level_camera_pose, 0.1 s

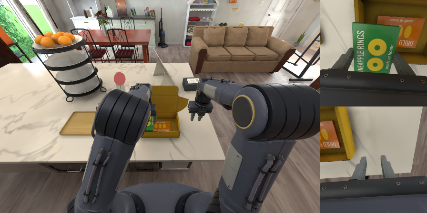R 200 522 410, 0 100 1, 100 0 1, 30. L -78 561 427, 0 100 0, 100 0 -4, 83. Base. Head 0 46. Camera 683, 0 72 70, 100 0 0
R550631353500600501600500501030 L480640357500600500600500496083 B500500500 E500500

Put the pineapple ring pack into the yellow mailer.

L496640358500600500600500498074
